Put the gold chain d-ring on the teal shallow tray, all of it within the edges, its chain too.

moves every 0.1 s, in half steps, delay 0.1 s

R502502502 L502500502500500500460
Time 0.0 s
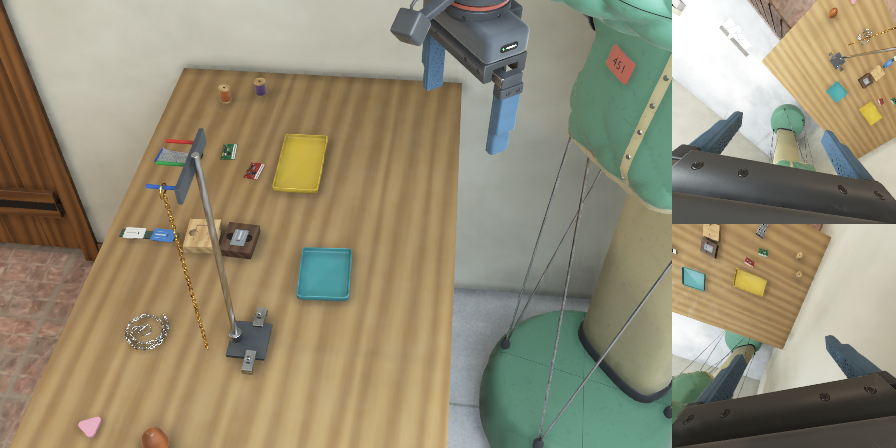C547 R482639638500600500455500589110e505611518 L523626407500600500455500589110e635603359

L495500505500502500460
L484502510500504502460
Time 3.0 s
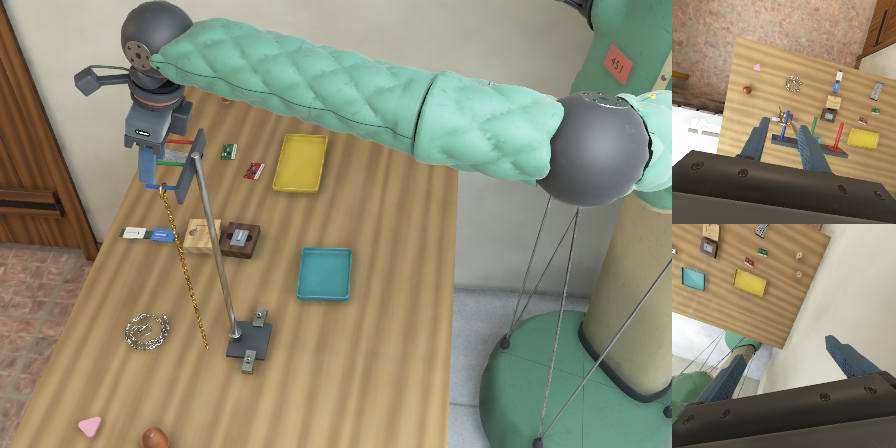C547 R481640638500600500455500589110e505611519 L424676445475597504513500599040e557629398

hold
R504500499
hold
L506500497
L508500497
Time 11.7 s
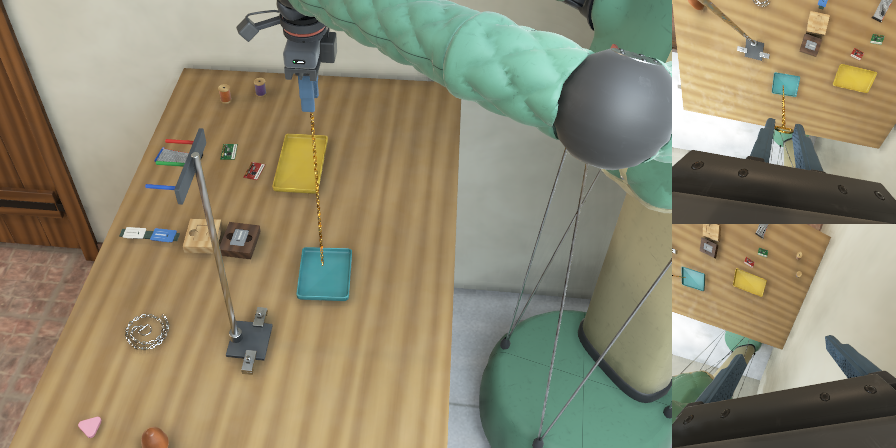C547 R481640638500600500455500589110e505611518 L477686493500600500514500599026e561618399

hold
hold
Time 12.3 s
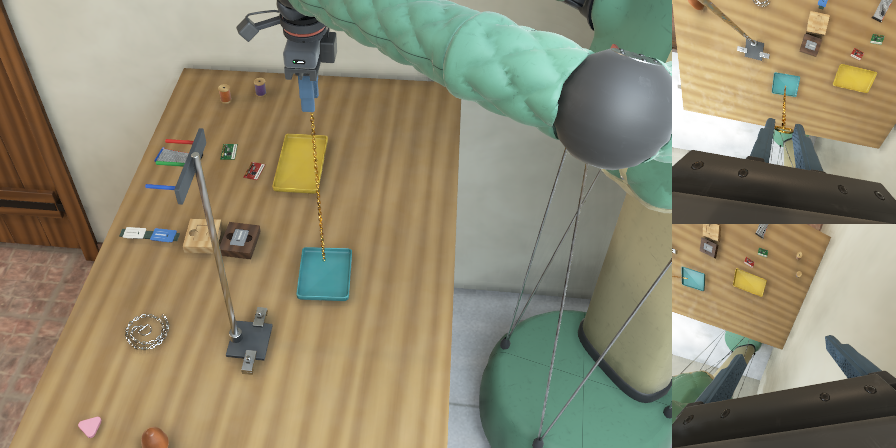C547 R481640638500600500455500589110e505611518 L477686493500600500514500599026e561618399

hold
hold
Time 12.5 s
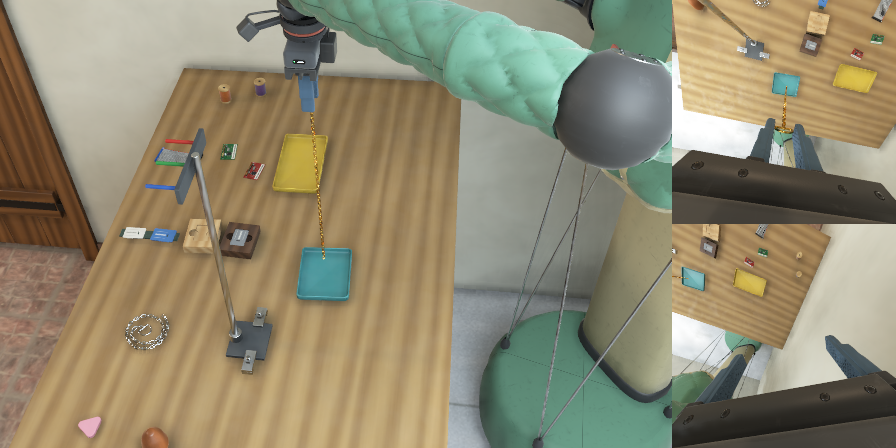C547 R481640638500600500455500589110e505611518 L477686493500600500514500599026e561618399

hold
hold
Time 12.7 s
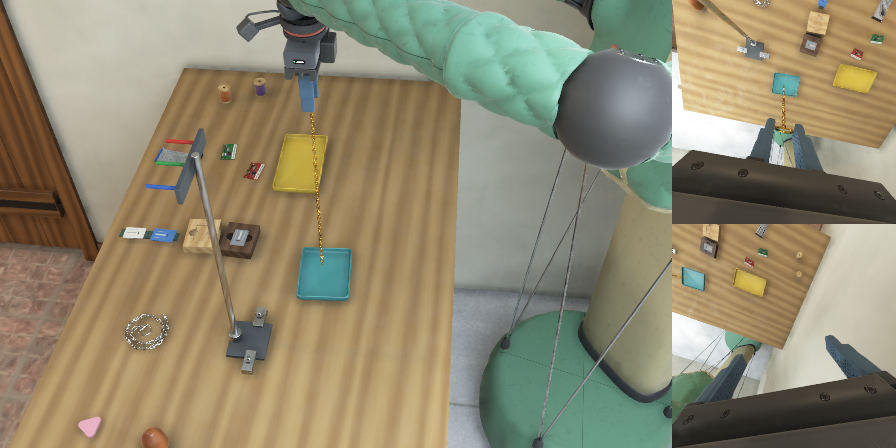C547 R481640638500600500455500589110e505611518 L477686493500600500514500599026e561618399

hold
hold
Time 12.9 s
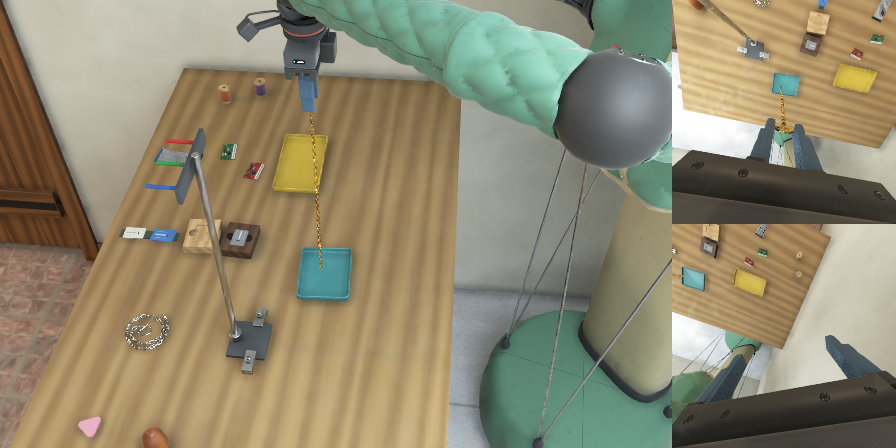C547 R481640638500600500455500589110e505611518 L477686493500600500514500599026e561618399

hold
hold
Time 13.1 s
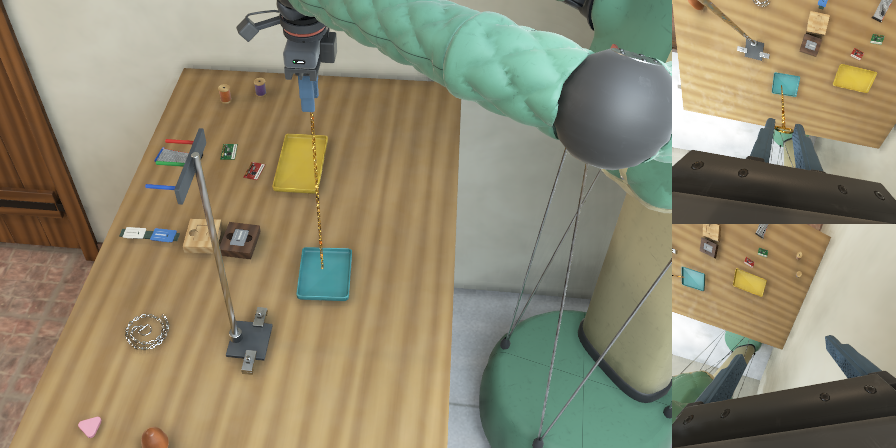C547 R481640638500600500455500589110e505611518 L477686493500600500514500599026e561618399

hold
hold
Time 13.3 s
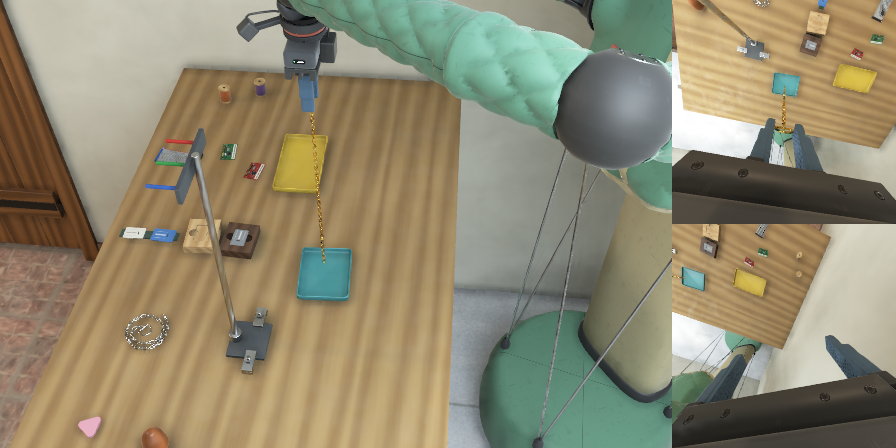C547 R481640638500600500455500589110e505611518 L477686493500600500514500599026e561618399

hold
hold
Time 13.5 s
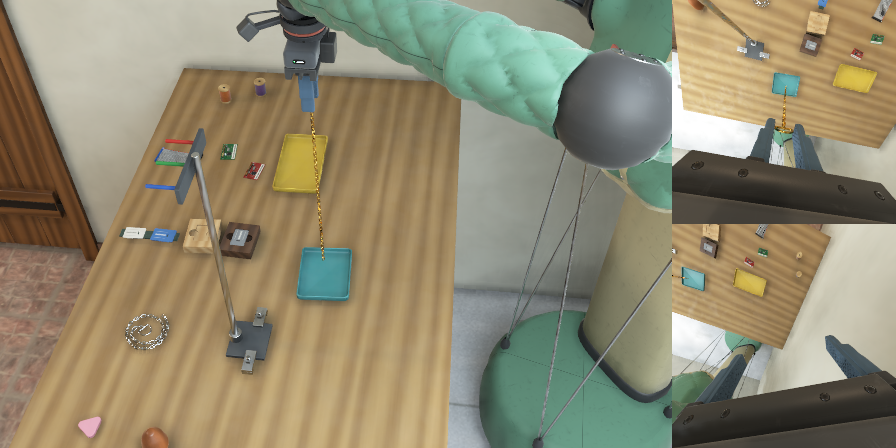C547 R481640638500600500455500589110e505611518 L477686493500600500514500599026e561618399

hold
hold
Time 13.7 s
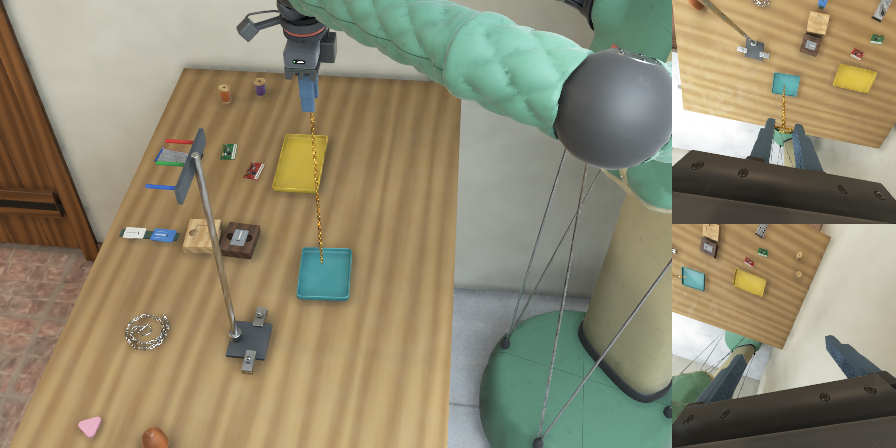C547 R481640638500600500455500589110e505611518 L477686493500600500514500599026e561618399

hold
hold
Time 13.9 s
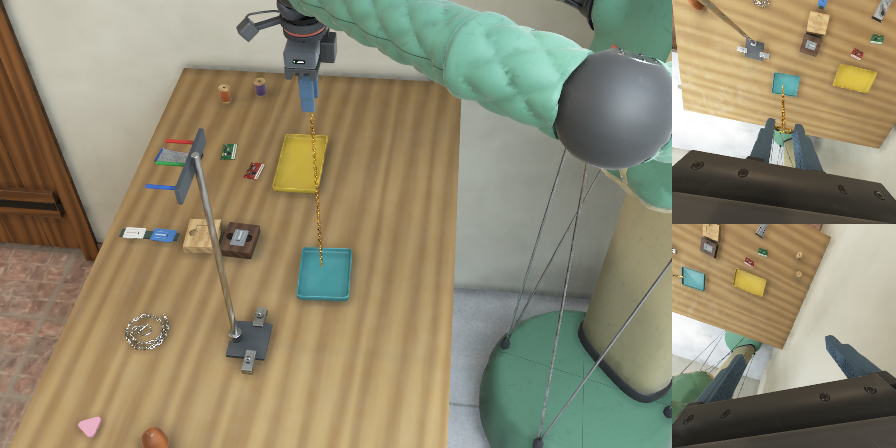C547 R481640638500600500455500589110e505611518 L477686493500600500514500599026e561618399

hold
hold
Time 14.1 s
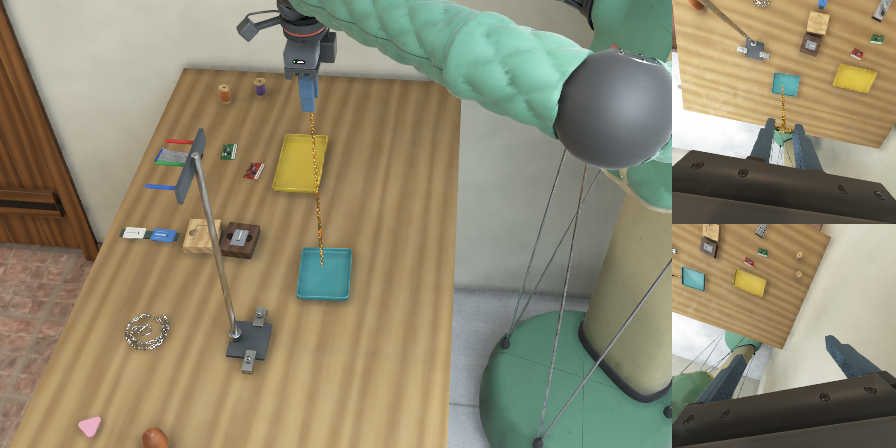C547 R481640638500600500455500589110e505611518 L477686493500600500514500599026e561618399

hold
hold
L504520499e491510505
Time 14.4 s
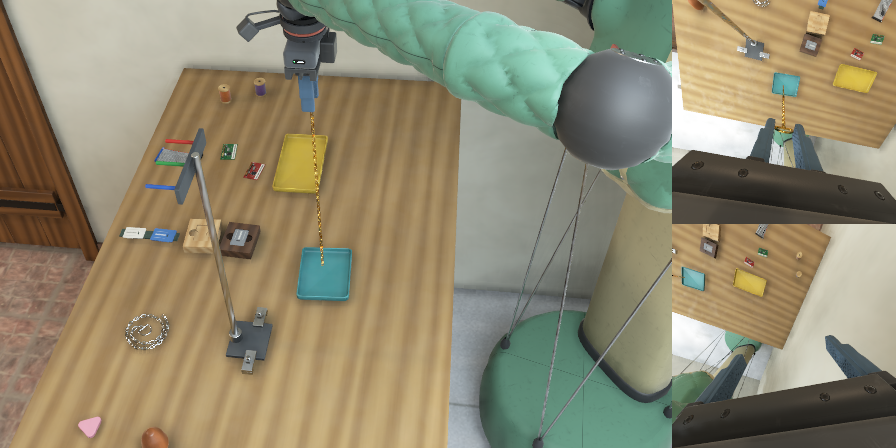C547 R481640638500600500455500589110e505611518 L477686493500600500514500599026e561618399

L504544499
L504570499
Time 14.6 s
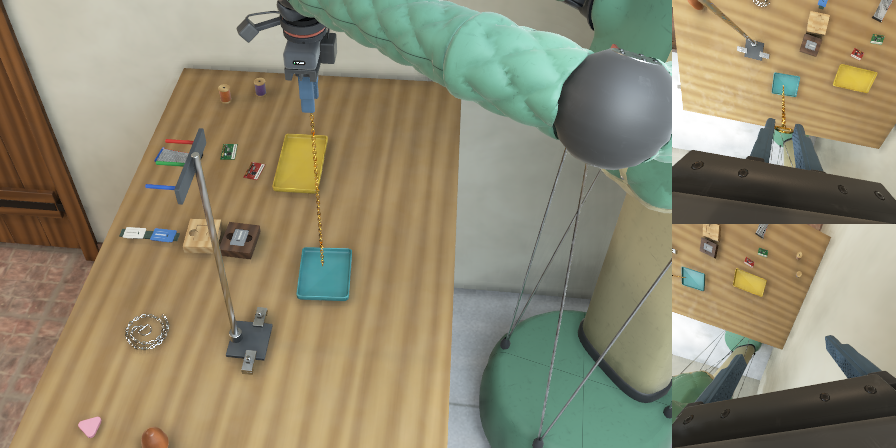C547 R481640638500600500455500589110e505611518 L477689493500600500514500599026e561619399

L502588498e476546497
L502594498e476544501
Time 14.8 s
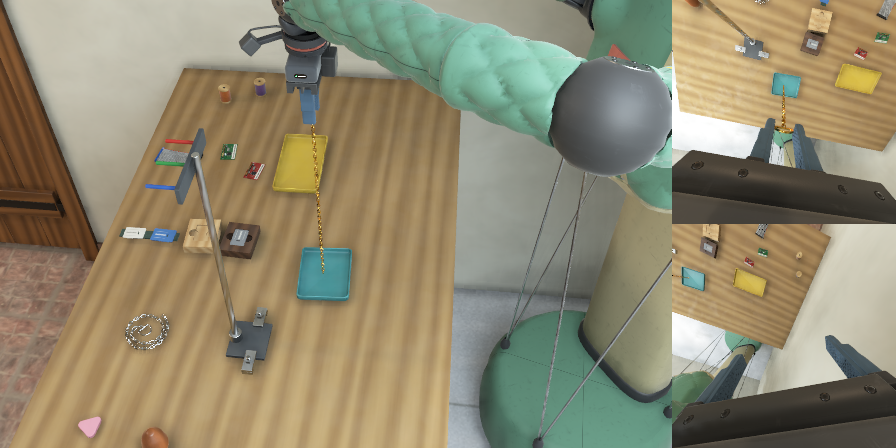C547 R481640638500600500455500589110e505611518 L477695493500600500514500599026e560621399

L504596499
L506596501
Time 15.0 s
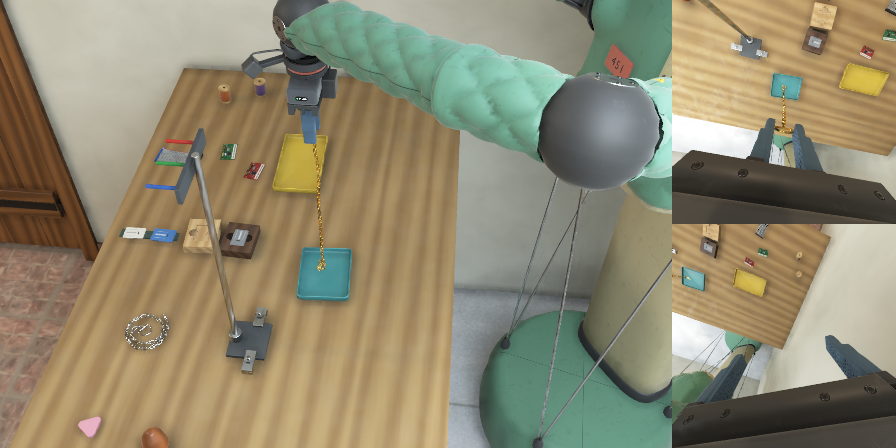C547 R481640638500600500455500589110e505611518 L477708493500600500514500599026e556628399

L504596499e473556502
L502596498e475552505
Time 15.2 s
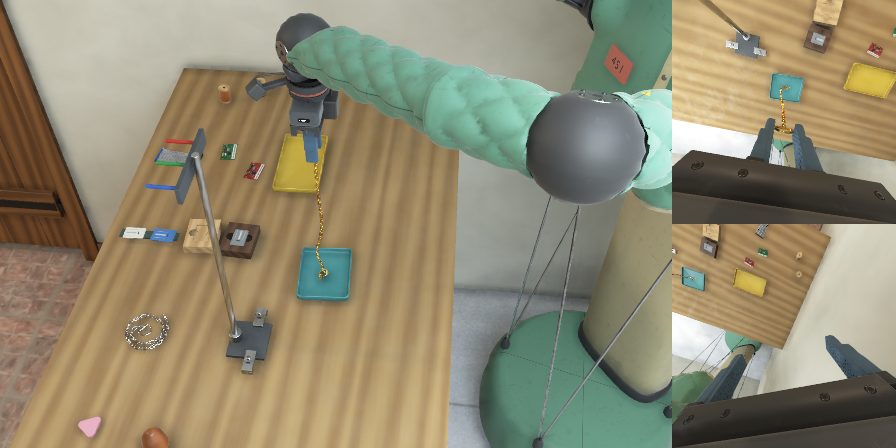C547 R481640638500600500455500589110e505611518 L477716493500600500514500599026e555630398

L502594498e477552505
L504594499e477554505
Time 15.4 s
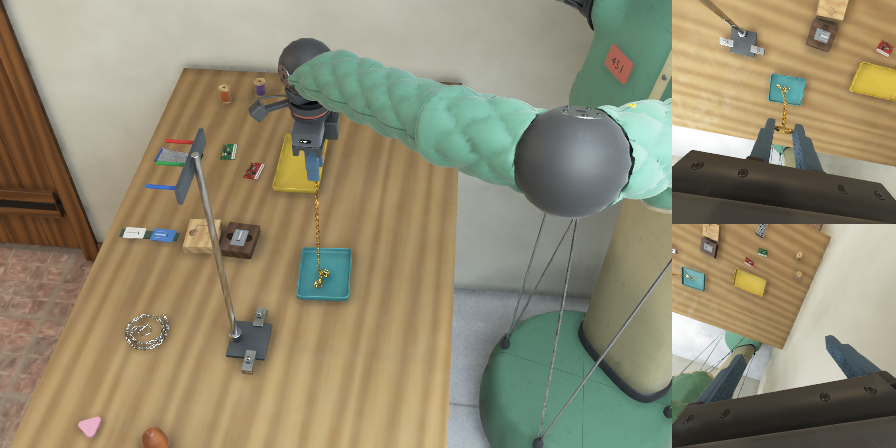C547 R481640638500600500455500589110e505611518 L477729493500600500514500599026e552638399

L504594499e477556507
L504576499
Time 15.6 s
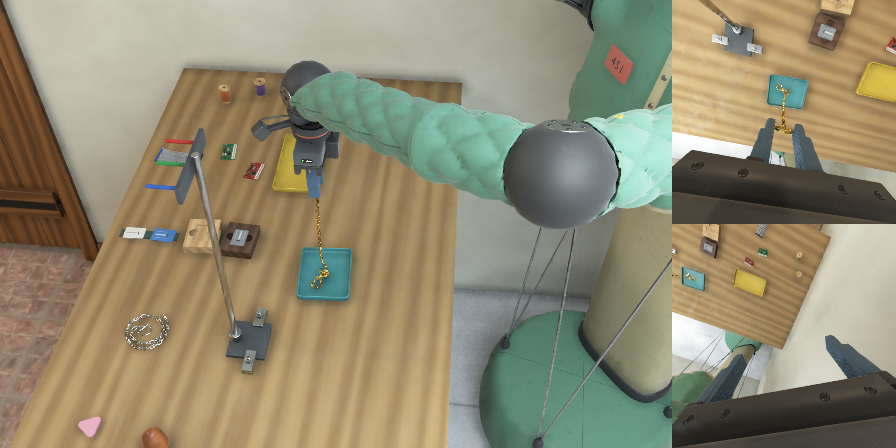C547 R481640638500600500455500589110e505611518 L477739493500600500514500599026e550643399

L504556499
L502544498
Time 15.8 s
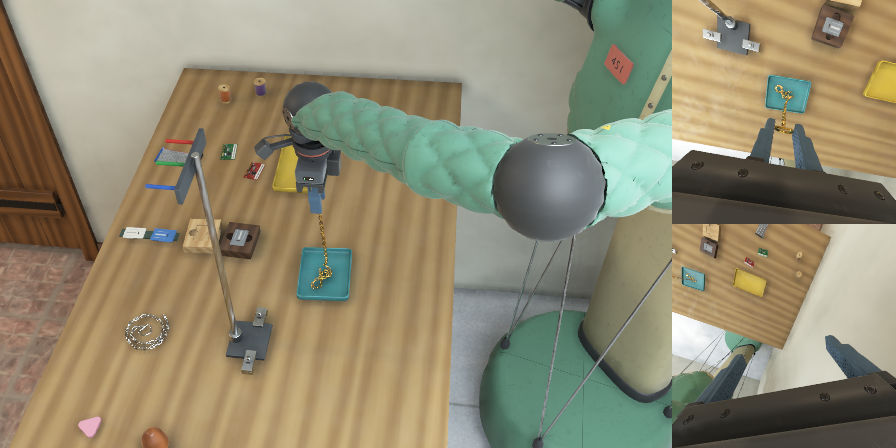C547 R481640638500600500455500589110e505611518 L477746493500600500514500599026e549645400

L504546501
L504546499
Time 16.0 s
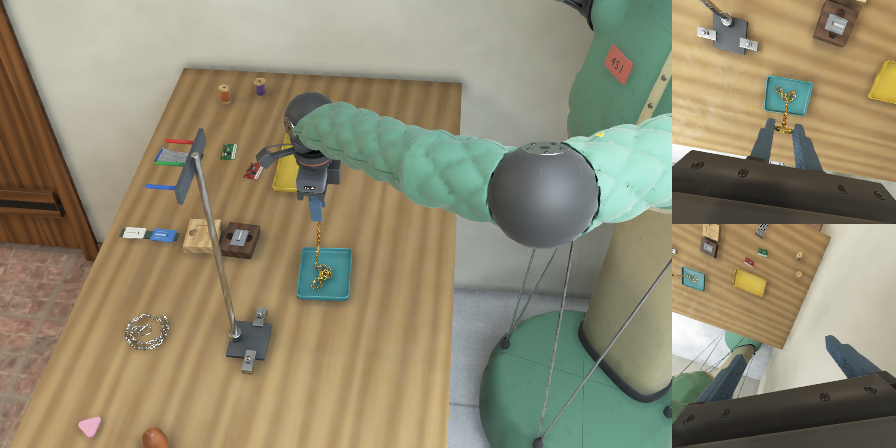C547 R481640638500600500455500589110e505611518 L477752493500600500514500599026e548649400

L502546498
L502546498e486528512
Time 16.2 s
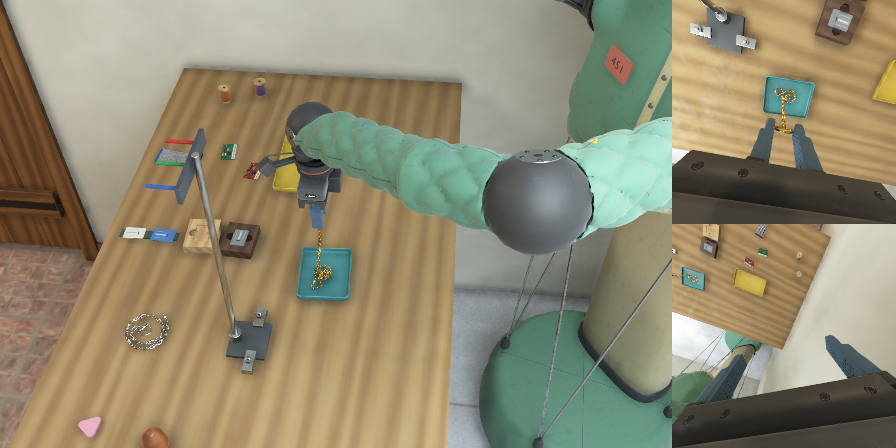C547 R481640638500600500455500589110e505611518 L477756493500600500514500599026e547653400

L504546501
L504544501
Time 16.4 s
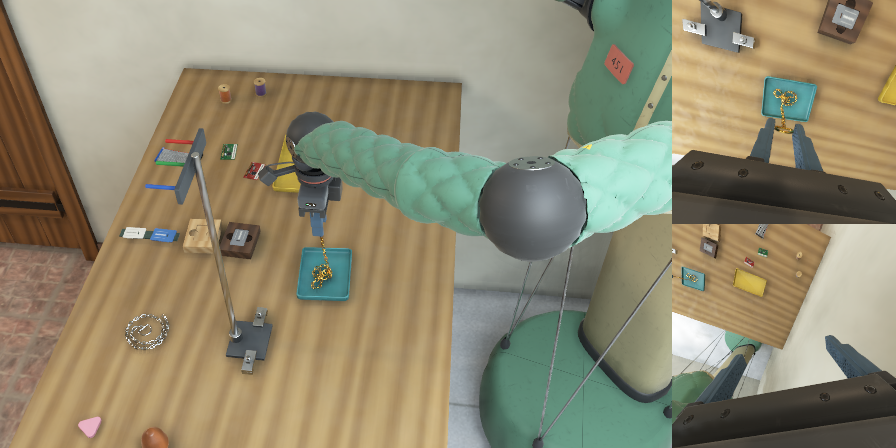C547 R481640638500600500455500589110e505611518 L477762493500600500514500599026e546654401

L504546501
L502546498
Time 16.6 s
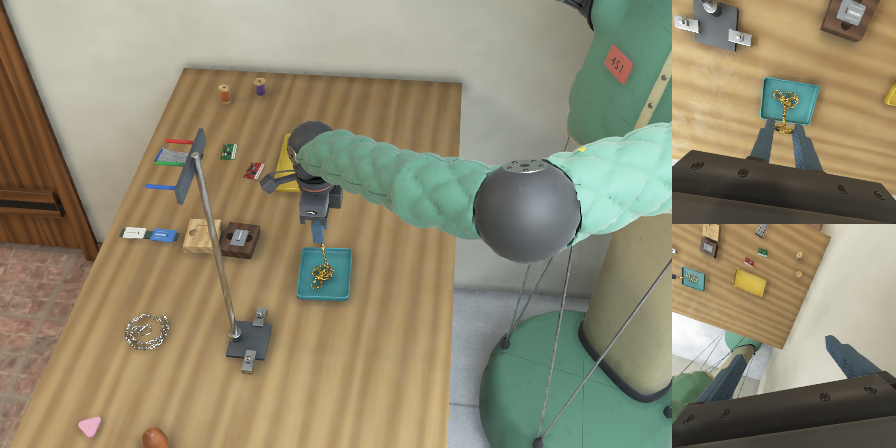C547 R481640638500600500455500589110e505611518 L477767493500600500514500599026e545658402

L502546498
L502544498
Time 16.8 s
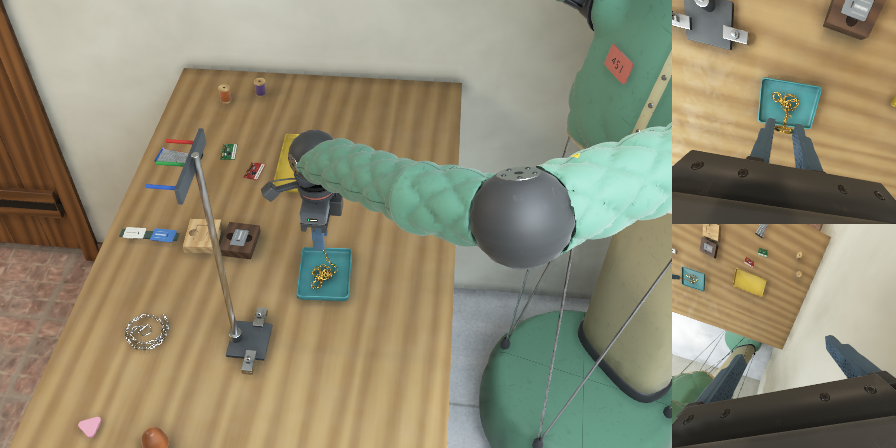C547 R481640638500600500455500589110e505611518 L477772493500600500514500599026e544661402

L504546499
L504548499
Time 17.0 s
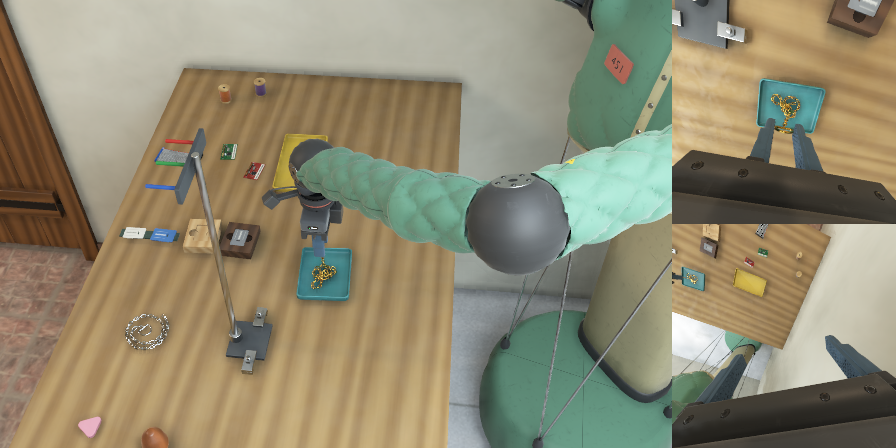C547 R481640638500600500455500589110e505611518 L477776493500600500514500599026e543664403

L504546501e490528513
L504544503e488532516
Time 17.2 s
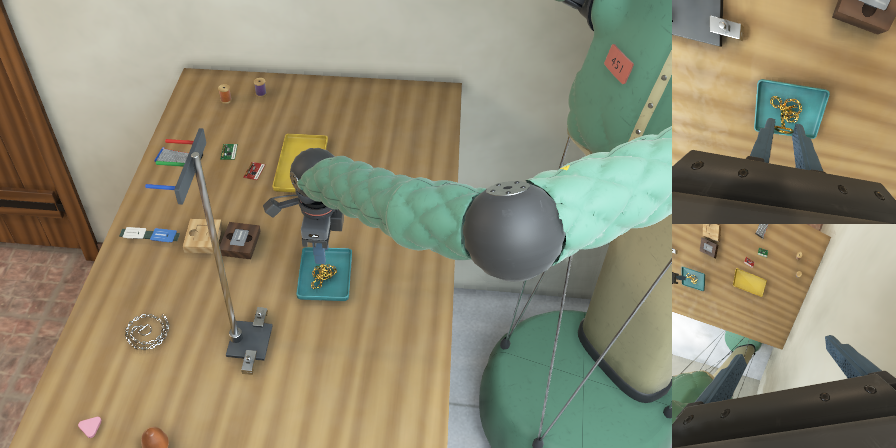C547 R481640638500600500455500589110e505611518 L477781493500600501514499599026e542667404

L503540508e487530518
L503538519e487532520
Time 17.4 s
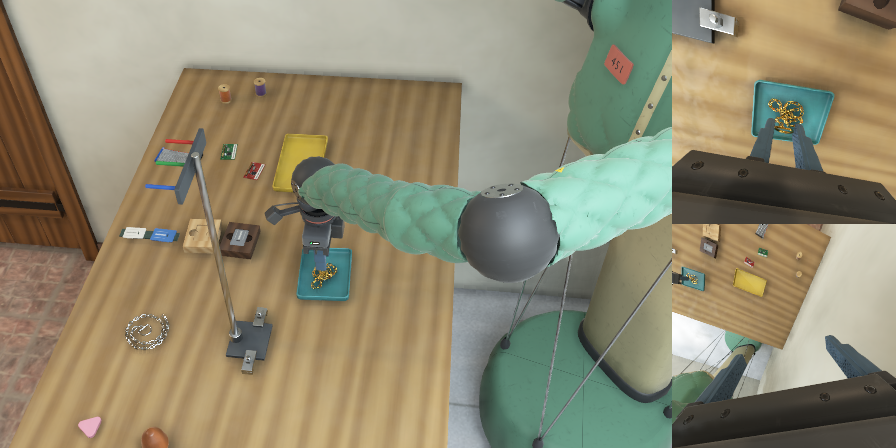C547 R481640638500600500455500589110e505611518 L477786494500600500514500599026e541669405

L504534527
L506526531
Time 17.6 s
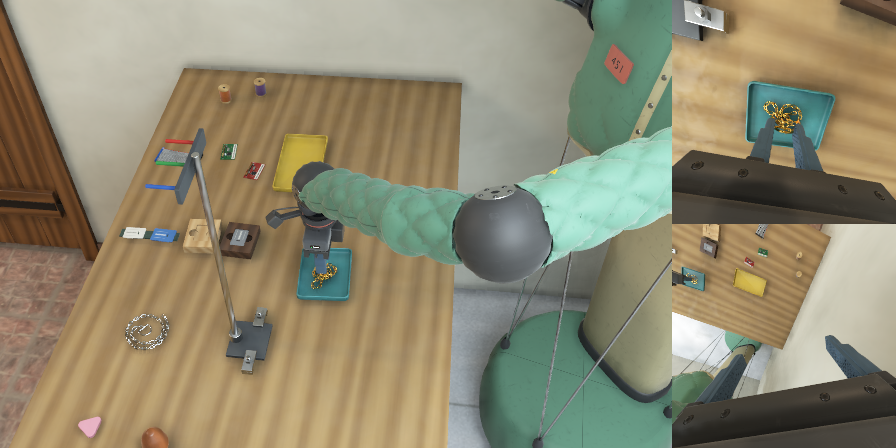C547 R481640638500600500455500589110e505611518 L477790496500600500514500599026e540672408

L506522531
L505516523
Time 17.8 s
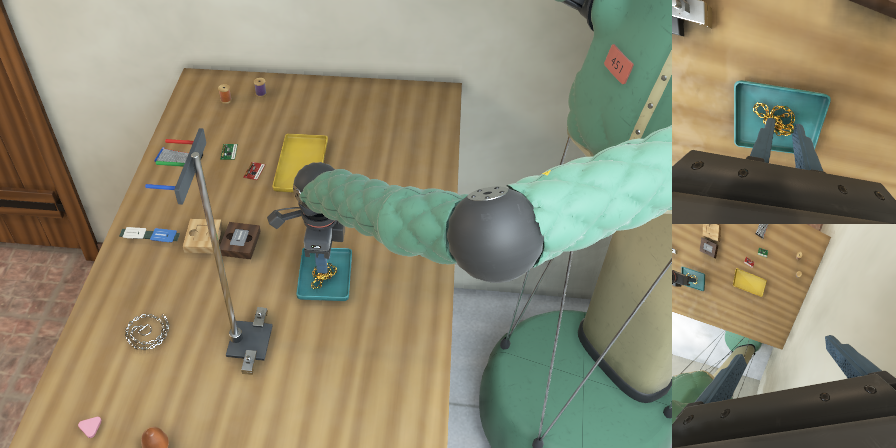C547 R481640638500600500455500589110e505611518 L478792499500600500514500599026e539673409

L504514517
L503508508
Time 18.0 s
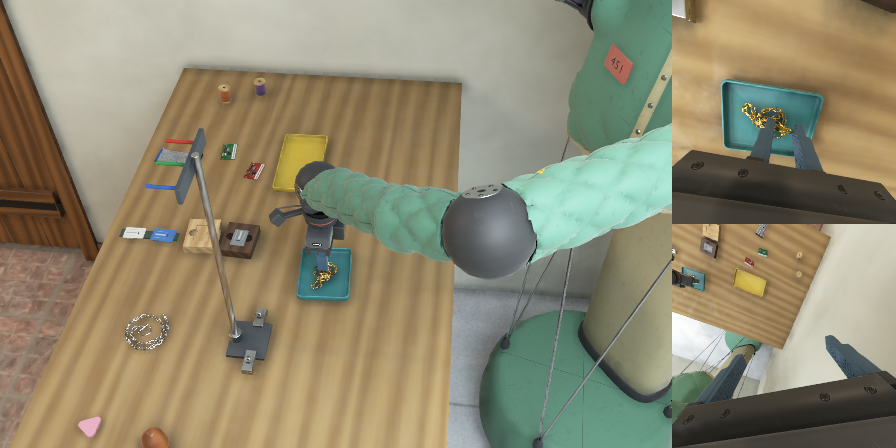C547 R481640638500600500455500589110e505611518 L478794502500600500514500599026e538675412

hold
L504502501
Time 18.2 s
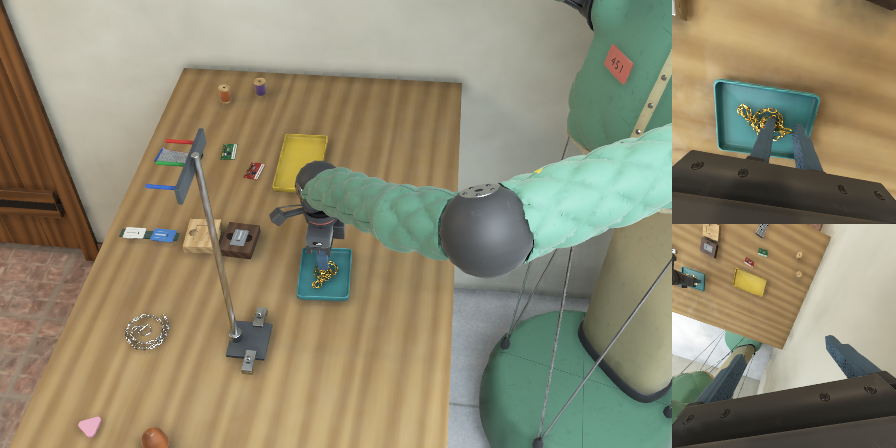C547 R481640638500600500455500589110e505611518 L478795503500600500514500599026e537675412

hold
L504502501500500500510
hold
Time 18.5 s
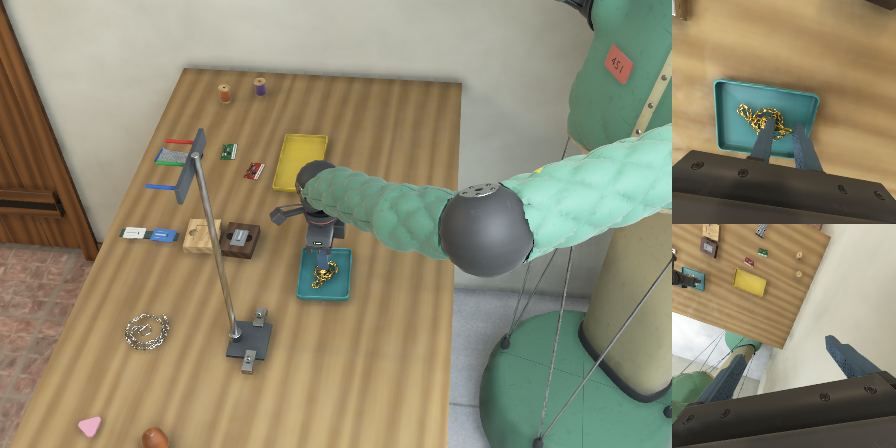C547 R481640638500600500455500589110e505611518 L478795503500600500514500599026e537675412

hold
L502502498
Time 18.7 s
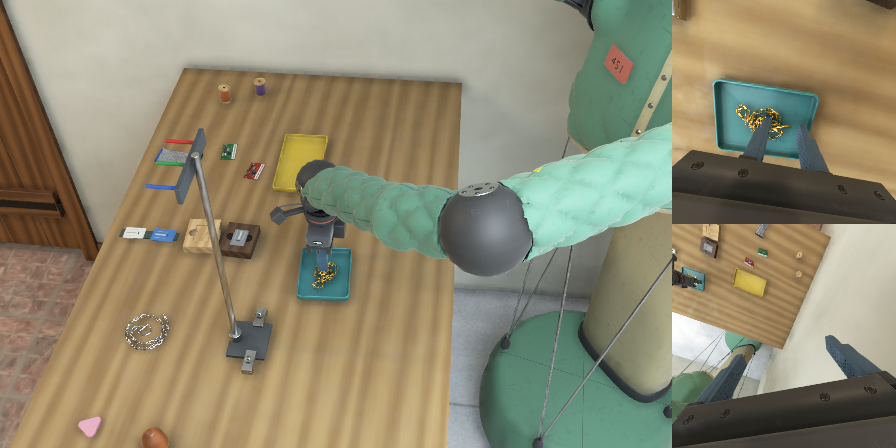C547 R481640638500600500455500589110e505611518 L478795503500600500514500599036e537675413

L502500498
L502486498
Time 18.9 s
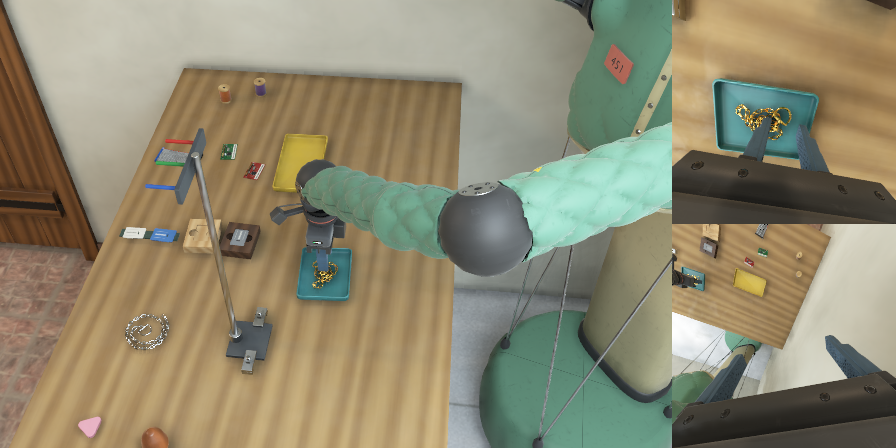C547 R481640638500600500455500589110e505611518 L478795503500600500514500599036e537675413

L502470498500500500510
L502448498
